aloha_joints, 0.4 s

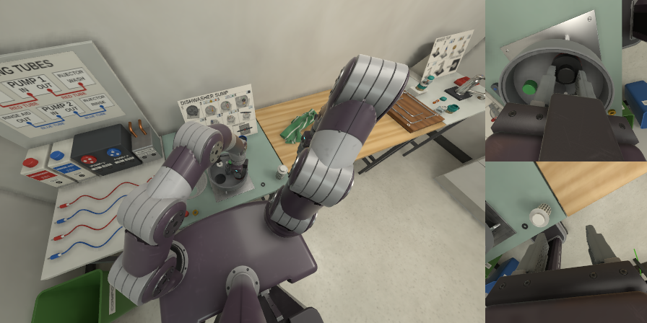R joints 49 8 29 109 0 34 151, 273 -438 1087, -1 0 -100, -33 -94 0, 63. L joints -48 43 26 80 0 31 -71, 356 -137 956, 0 0 -100, -87 49 0, 35. Torso joints 832. Base. Camera 4 -27 1691, 47 -18 -86, -36 -93 0
[-0.834, 0.754, 0.453, 1.396, -0.006, 0.535, -1.245, 0.37, 0.858, 0.146, 0.505, 1.899, -0.007, 0.595, 2.629, 0.66, 0.832, 0.000, 0.000, 0.000]

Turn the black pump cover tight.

[-0.837, 0.745, 0.464, 1.402, -0.004, 0.519, -0.476, 0.37, 0.858, 0.145, 0.505, 1.899, -0.007, 0.595, 2.629, 0.66, 0.832, 0.000, 0.000, 0.000]
